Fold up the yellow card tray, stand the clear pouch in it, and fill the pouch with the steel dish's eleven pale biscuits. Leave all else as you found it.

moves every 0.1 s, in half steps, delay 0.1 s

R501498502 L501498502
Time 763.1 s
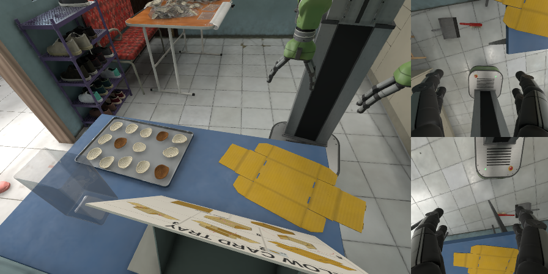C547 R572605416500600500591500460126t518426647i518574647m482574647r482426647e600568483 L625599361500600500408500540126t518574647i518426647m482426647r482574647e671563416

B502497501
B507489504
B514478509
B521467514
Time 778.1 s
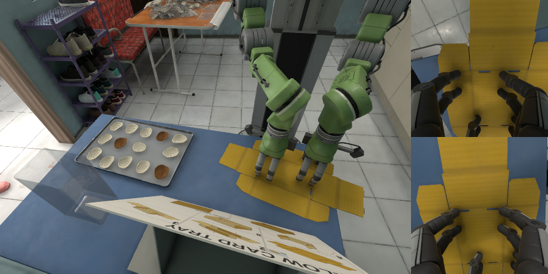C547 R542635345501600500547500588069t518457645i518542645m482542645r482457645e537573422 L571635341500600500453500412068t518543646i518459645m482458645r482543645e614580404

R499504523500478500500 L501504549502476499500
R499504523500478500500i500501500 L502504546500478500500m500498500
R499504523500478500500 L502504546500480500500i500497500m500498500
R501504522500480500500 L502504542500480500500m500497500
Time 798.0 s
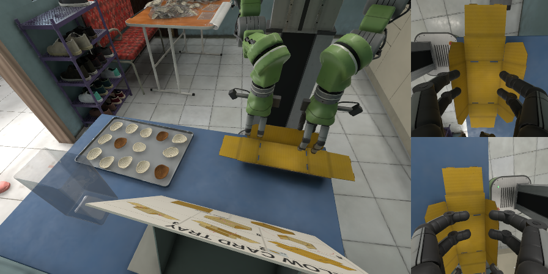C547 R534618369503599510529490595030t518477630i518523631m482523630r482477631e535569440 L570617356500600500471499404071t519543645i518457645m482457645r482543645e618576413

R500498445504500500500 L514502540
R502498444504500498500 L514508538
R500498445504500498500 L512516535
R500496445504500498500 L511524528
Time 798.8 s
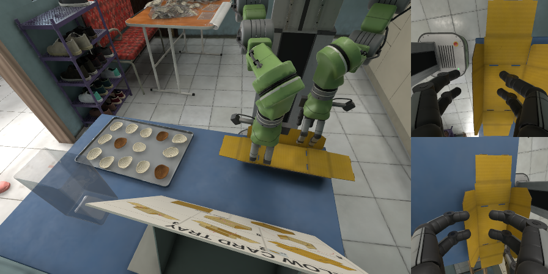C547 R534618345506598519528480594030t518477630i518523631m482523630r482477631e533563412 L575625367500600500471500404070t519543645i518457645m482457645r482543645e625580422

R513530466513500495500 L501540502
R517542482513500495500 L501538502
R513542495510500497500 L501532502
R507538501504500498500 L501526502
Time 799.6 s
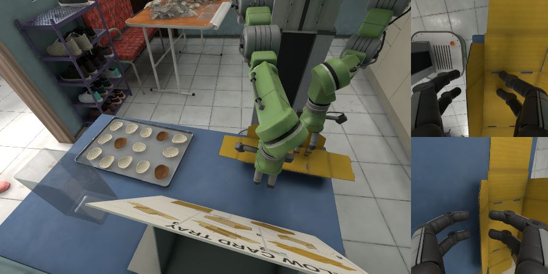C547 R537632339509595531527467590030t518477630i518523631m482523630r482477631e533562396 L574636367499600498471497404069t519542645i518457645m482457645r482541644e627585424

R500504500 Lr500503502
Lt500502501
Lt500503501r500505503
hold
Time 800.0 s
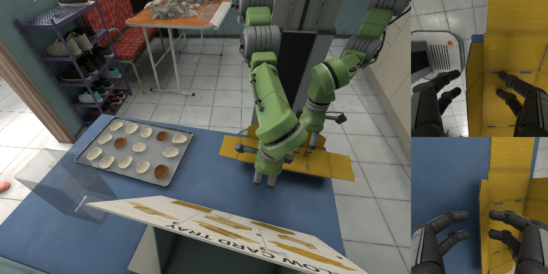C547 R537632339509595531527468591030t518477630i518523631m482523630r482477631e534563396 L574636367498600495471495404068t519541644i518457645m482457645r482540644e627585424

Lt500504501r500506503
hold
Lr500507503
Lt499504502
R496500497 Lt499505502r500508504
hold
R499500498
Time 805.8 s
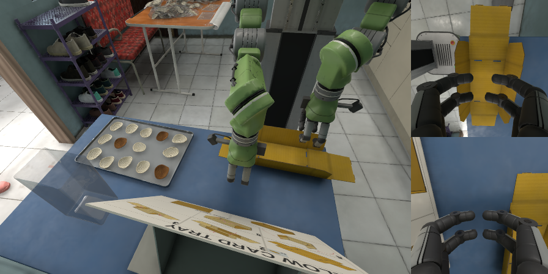C547 R517626332501600500527500596010t518486630i518512630m482512630r482489630e528568408 L570616356500600500473500404026t518525631i518484631m482484631r482516631e618574412

R500518504t500503499i500495499m500495499r500504499 L496518484i500501500m500501500r500499500
R500516504t500498503i500506504m500505503r500494503 L499526494t500499498i500509497m500509497r500492497
R503512505r500495502 L500530500t500500499i500501500m500501500r500499500
R503506505m500504502 L501532502t500499500i500501500m500501500r500499500
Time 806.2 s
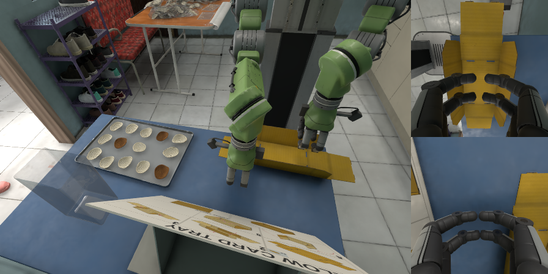C547 R517630332501600500527500596001t518490628i518507628m482508628r482493628e528569408 L568618352500600500472500404012t518515631i518487631m482487631r482513630e616575410

L501536502t500493498i500507496m500507496r500493496
L501542502500500500500t500498501i500498501m500498501r500502501
L501546502t500498501i500497501
L501546502m500495502
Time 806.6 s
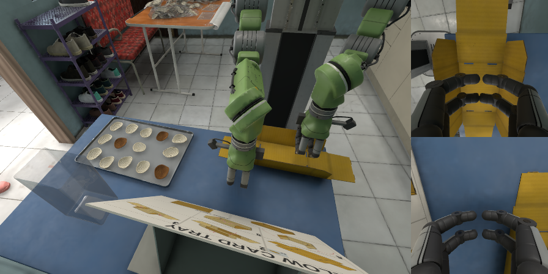C547 R517631332501600500527500596008t518488630i518512630m482512630r482488630e528570409 L568627351500600500472500404003t518512629i518493628m482493628r482507628e616579410

L502544504r500502501
L501538502
L501530502
L501526502
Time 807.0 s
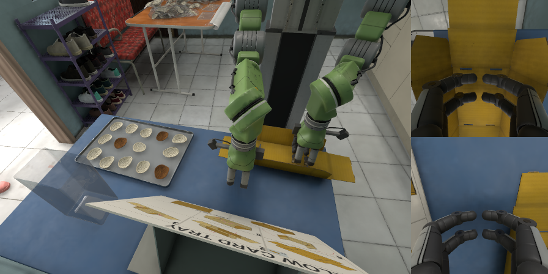C547 R517631332501600500527500596008t518488630i518512630m482512630r482488630e528570409 L568636352500600500472501404008t518512631i518488630m482488630r482512631e617582411

L503522501
L501518502
Lt500501501
hold
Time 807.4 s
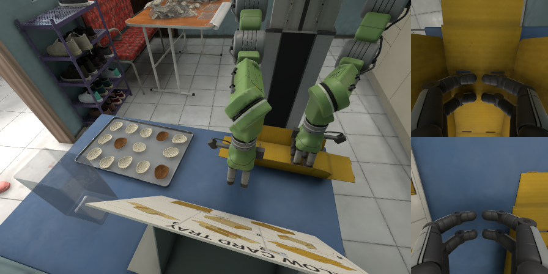C547 R517631333500600500527500596008t518488630i518512630m482512630r482488630e528569409 L568639351500600500472499404007t518511629i518488629m482488629r482511630e617583411

Lt500502502i500500502m500500502r500502502
hold
hold
Li500500503
R508498516 Lt500503503m500500503
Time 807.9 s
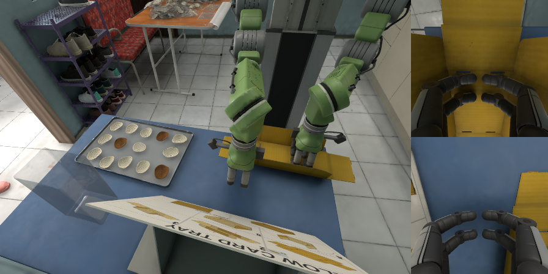C547 R517631333501600500527500596008t518488630i518512630m482512630r482488630e528569409 L568640351500600500472499404007t518511629i518488629m482488629r482511630e617583411

R523500542 Lr500503503
R534500559500498500500 Li500500503
R540502562
R543502547 Li500499503
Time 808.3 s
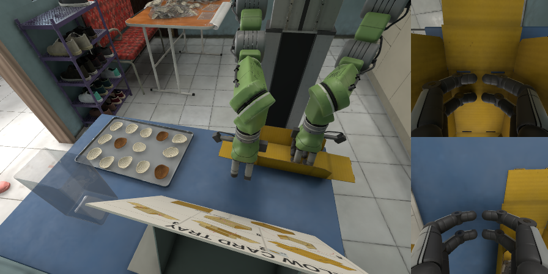C547 R521631340500600500527500596008t518488630i518512630m482511630r482488630e530572416 L568639351500600500472499404007t518511630i518489630m482488630r482511630e617583411

R551502523m500501501 Lt501503503
R554500503
R562500492m500502501 Lm500498503
R551500489r500501500 Lt500503503i500498503
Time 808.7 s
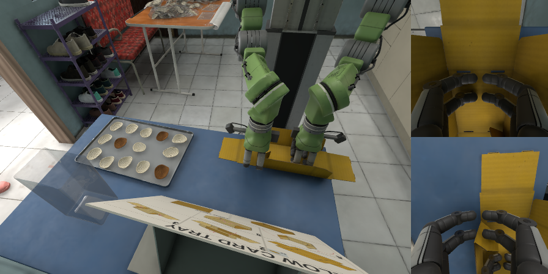C547 R531631346500600500527500596008t518488630i518512630m482512631r482487631e534575423 L568639351500600499472499404007t519512630i518489630m482489630r482512630e617583411

R529500491
Lm500497502
Rm500499500r500502499
R487500505500500500500r500502499 Lt500504503i500497503
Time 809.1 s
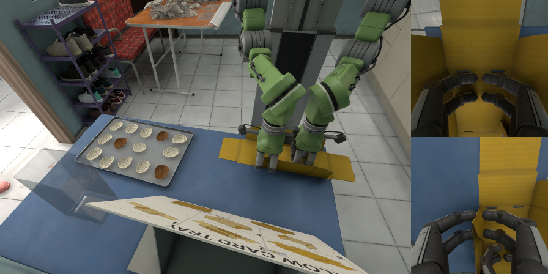C547 R538631344500600500527500596009t518487631i518512630m482513631r482487631e536574421 L568639351500600499472499404007t519511630i518489630m482489630r482512631e617583411

R463500511 Lm500496503
R445500516m500499499r500503499 Lt499504503r500503502
R439500517
R436500534m500499499
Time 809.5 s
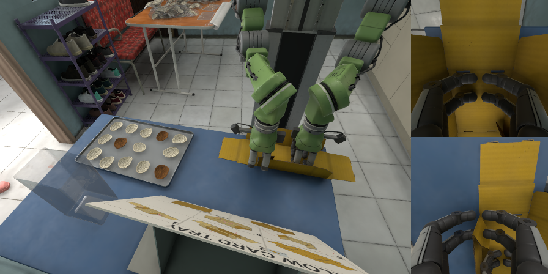C547 R532631346500600500527500596008t518488631i518512630m482513631r482487631e534575423 L568639351500600499472499404007t519511630i518489630m482489630r482512630e617583411

R434500563 Lm500495503
R450500588r500499500 Li500497504
R477500601 Lt500505504r500504503
R503502607
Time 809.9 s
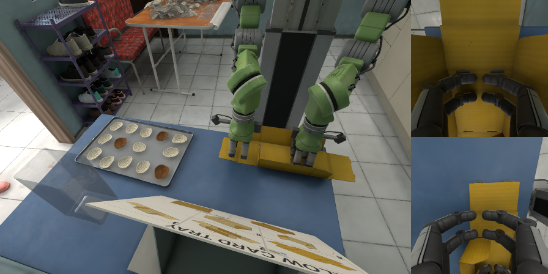C547 R519631358501600499527500596008t518488630i518512630m482512630r482489630e532576434 L568639351500600499472499404007t518512630i518488630m482489630r482512630e617583411

R520502610
R529502609 Li500496503m500495503
R531502608
R544502590
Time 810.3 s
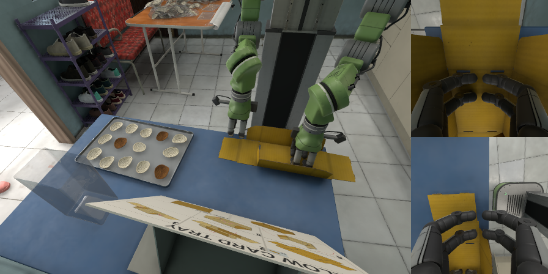C547 R522631381500600499527501596008t518488630i518512630m482512630r482488631e536577456 L568639351500600499472499404007t518512631i518489631m482488630r482512631e617583411

R567502562 Lt501505503
R564502514 Lm500495503
R533502464
R508500430
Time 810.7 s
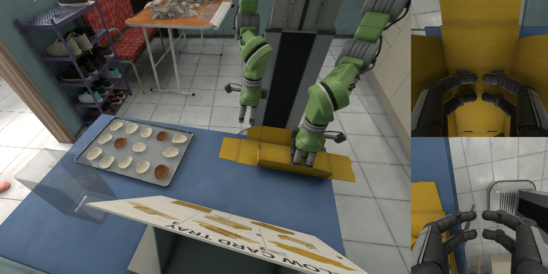C547 R532631394500600499527501596008t518488630i518512630m482512630r482488631e536576470 L568639351500600499472499404008t519512631i518489630m482488630r482512631e617583411

R504500423 Li500495503m500495503
R514502433 Lr500504502
R532500449
R545500465
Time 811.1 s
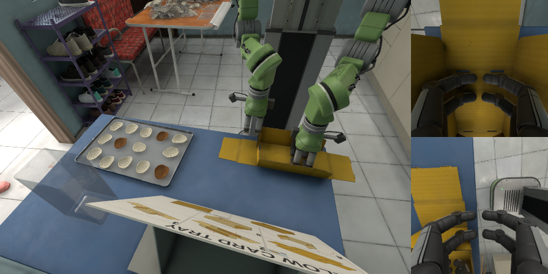C547 R535631380500600500527500596008t518488630i518512630m482512630r482489630e535578456 L568639351500600499472499404009t519512630i518488630m482488631r482512631e617583411

R558498473 Lt499504503
R553498481r500496502 Lt499503503
R531500490r500498501 Lt499502503
R512500496r500499501 Lt500501502i500499502m500499502r500501501
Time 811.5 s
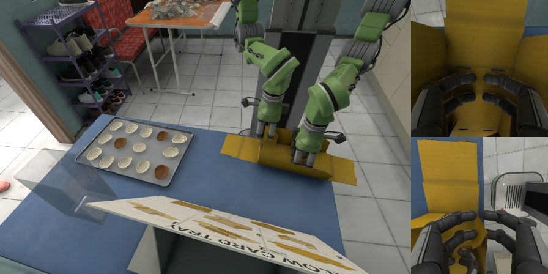C547 R545631374500600500527500596008t518488630i518512630m482513631r482487631e535579450 L568639351500600499472499404010t518513631i518488631m482487631r482513631e617583411

R502500499 Lt500498499i500504498m500504498r500496498
R486500503m500498499 Lt500496498i500507497m500507497r500493497
R462500509r500501499 Lt500496498m500507497r500493497
R445500516m500497499
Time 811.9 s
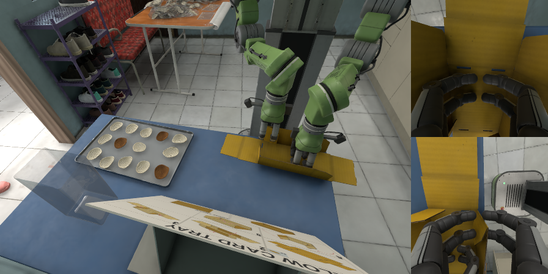C547 R545631374500600500527500596008t518488630i518512630m482513631r482486632e536579450 L568640351500600499472499404005t518511629i518491629m482490629r482510629e617583411

R440500519r500502499 Li500501500r500499500
R443486508 Li500498501m500499501r500501501
R452464487m500500501 Lt500501502i500497502m500498502r500502502
R471444470m500501500 Li500496502r500503502
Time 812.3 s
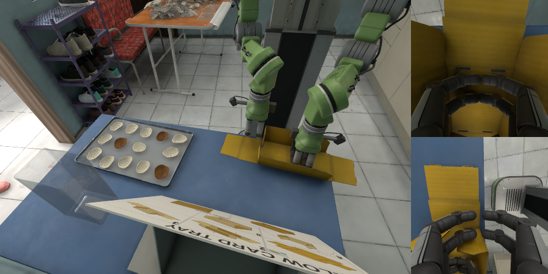C547 R533630377501600500527500596008t518488630i518512630m482511630r482488631e535578453 L568640351500600499472499404000t518509627i518494627m482493627r482507627e617583411

R494432463m500501500 Li500496503m500497503
R520436457 Lt500502503
R545452453 Li500496503m500496503r500503503
R560468447 Lr500503503
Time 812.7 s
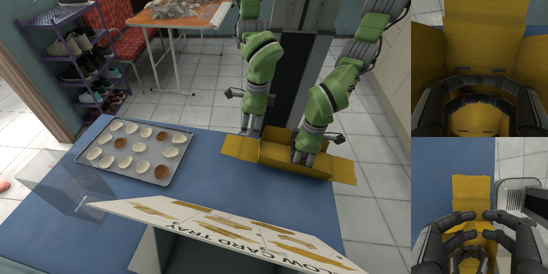C547 R531618369500600500527500596008t518488630i518512630m482512630r482488631e535573444 L568640351500600499472499404000t518509628i518493627m482493627r482508628e617583411

R567478446
R554484457 Lr500503502
R528492480 L506514506
Li500496503
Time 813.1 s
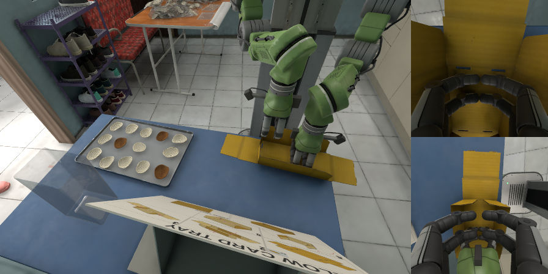C547 R543612359500600500527500596008t518488630i518512630m482512630r482488631e537570432 L568640351500600499472499404001t518509628i518493628m482492628r482508628e617583411

hold
hold
Rt500496503i500504503m500504503r500496503e499492503 Le501506502
Rt500476512i500524513m500524513r500476513
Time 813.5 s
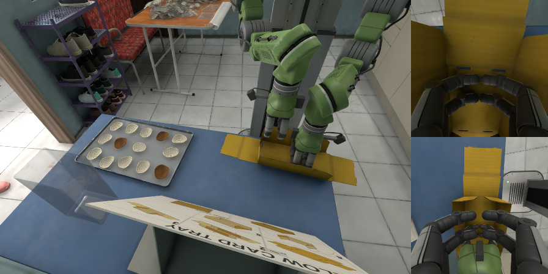C547 R544612358500600500527500596008t518488630i518512630m482512630r482488631e537570432 L568640351500600499472499404001t518509628i518493628m482492628r482508628e617583411

Rt500443511i500558513m500558513r500442513
Rt500425496i500577497m500578497r500423497
Rt500438484i500565484m500566484r500435484
Ri500537483r500463483
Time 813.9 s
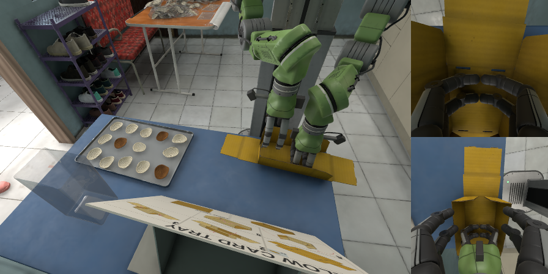C547 R544612358500600500527500596117t518432643i518565645m482565646r482435646e537569432 L568640351500600499472499404001t518509628i518492628m482492628r482508628e617583411

hold
hold
hold
R506540503500506500500r500499499
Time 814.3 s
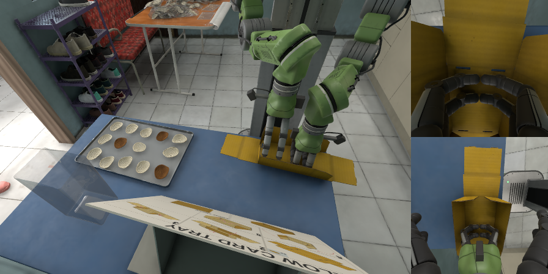C547 R544612358500600500527500596126t518399627i518601630m482601629r482399629e537569432 L568640351500600499472499404001t518509628i518492628m482492628r482508628e617583411

R512580505500510500500
R510586506500510500500
R506564503
R504536503
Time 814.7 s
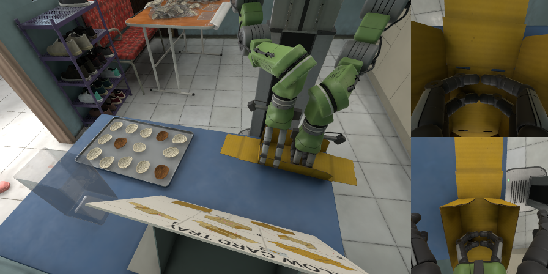C547 R546624359500600501532499595126t518399627i518601629m482601629r482399629e537575434 L568640351500600499472499404001t518509628i518492628m482492628r482508628e617583411

R503514501498502501500
hold
R501500502
hold
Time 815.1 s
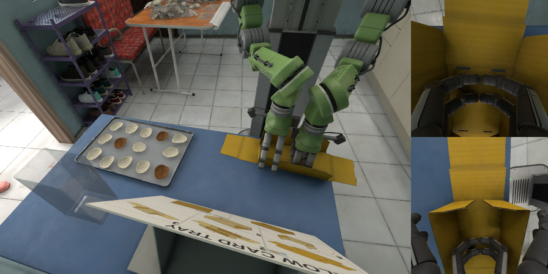C547 R546629359500600500533500594126t518399627i518601629m482601629r482399629e537577435 L568640351500600499472499404001t518509628i518492628m482492628r482508628e617583411

hold
Le501512502
Rt500502501i500498501m500498501r500502501 Lr500504503
Rt500505505i500494504m500494504r500506504 L509510504502504499500t500506503i500492503m500493503r500507503
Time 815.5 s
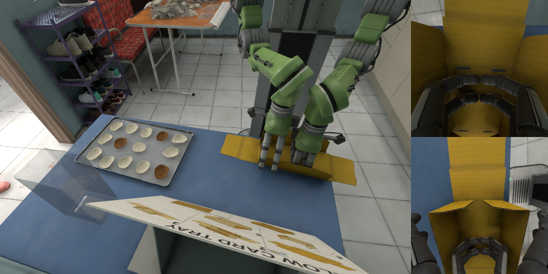C547 R546629359500600500533500594126t518399627i518601630m482601629r482399630e537578435 L568640351500600499472499404001t518509628i518492628m482492628r482508628e617584411

R500500500t500505505 L512504501502510499500t500514504i500484503m500484503r500516503
Rt500505504i500494503m500494503r500506503 L512496501502510499500t500520503i500478503m500478503r500522503e503504501
Rt500507506i500495503m500495503r500505503e498494501 L508484502t500519503i500480502m500480502r500520502e502502499
R501498502t500506505i500495503m500495503r500505503 L504456503t500514501i500484500m500484500r500515500e498494496
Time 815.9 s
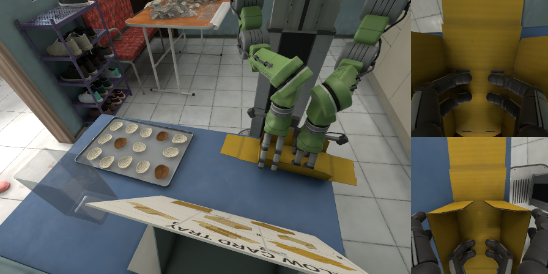C547 R546630359500600500533500594126t518406633i518593634m482594634r482406634e537578435 L569639351500600500467500406032t518524631i518476631m482476631r482524631e617584411

Rt500505504i500495503m500495503r500505503e500494500 L502426499t500507501i500493500m500493500r500507500e494478492
R502498504t500506504i500495504m500496503r500504503 L505420484t500502501i500499500m500499500r500501500
R501496502t500506504i500495504m500495504r500505504 L510424463t500499500
Rt500505503i500495503m500496503r500504503 L510450434t500498499
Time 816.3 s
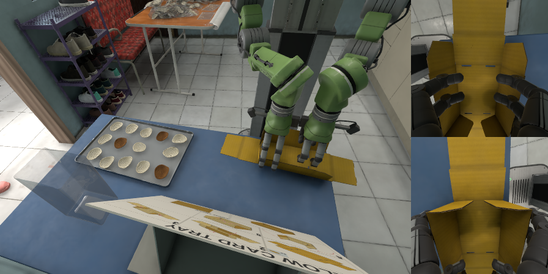C547 R546629359500600500533500594126t518413639i518588638m482589637r482411637e537577435 L570625348500600500467500406051t518534632i518467631m482467631r482533631e616581409

R500498500t500499500i500499501m500495504r500505504 L509480407t500498498
R500498500m500494504r500506504 L508498392
Rt500501500i500497501m500497501r500503501 L508502392
R499498503t500506502i500491504m500492503r500508503 L510508395
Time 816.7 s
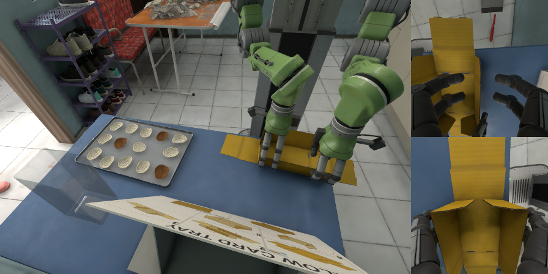C547 R546628359500600500533500594126t518414640i518587639m482585641r482416641e537577435 L572621329500600501467501406048t518532631i518468631m482468631r482532631e611575395

R500498504i500491504m500492503r500507503 L514518402
Rt500504502i500493503m500493503r500506503 L523544424
R501498502i500496502r500504502 L533570451
R501496502t500505503i500494503m500493503r500507503 L526564477
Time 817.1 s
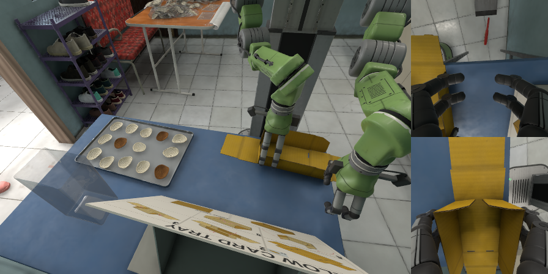C547 R546628359500600500533500594126t518420642i518577643m482577643r482422644e537577435 L576628310501600502467502406048t518532630i518468631m482468631r482532631e608569380

Rt500509505i500489505m500489505r500512505 L511534492
Rt500512506i500486506m500486506r500515506
R499498503t500512505i500486506m500486506r500515506
R499496503t500510503i500487504m500487504r500513504
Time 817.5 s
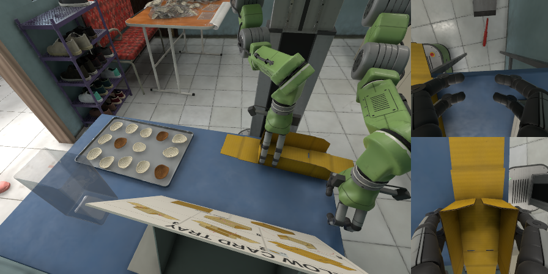C547 R546628359500600500533500594119t518431648i518566648m482566648r482434649e537577435 L578635308500600501467501406048t518532630i518468631m482468631r482532631e609570378

Rt500507501i500490502m500490502r500510502 L499500503
Rt500505501i500492501m500492501r500508501
Rt500503500m500492501r500509501
Ri500493501
